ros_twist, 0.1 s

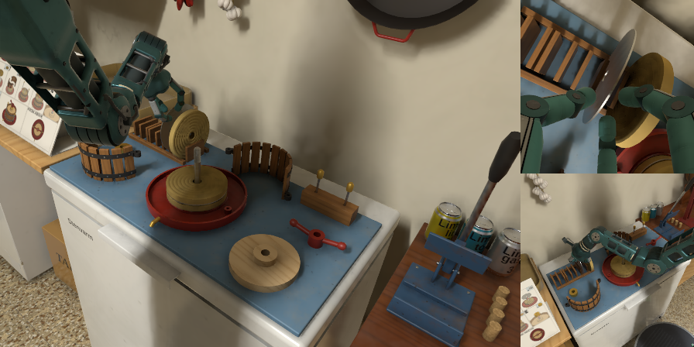R 632 188 154, 48 -10 -87, -20 -98 0, 27, tips 0 -22 152, 19 11 152, -19 11 153. Base. Camera -188 -418 611, 78 30 -54, 41 -91 8

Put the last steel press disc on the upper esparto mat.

twist: {linear: {x: 0.024, y: -0.001, z: -0.063}, angular: {x: 0.00, y: 0.00, z: 0.00}}
gripper: {position: 0.020}
thumb: {thumb_x: 0.000, thumb_y: 0.020, thumb_z: 0.000}
index: {index_x: -0.020, index_y: -0.010, index_z: 0.000}
middle: {middle_x: 0.010, middle_y: -0.020, middle_z: 0.000}
cmd_vel: {linear: {x: 0.000, y: 0.000}, angular: {z: 0.00}}
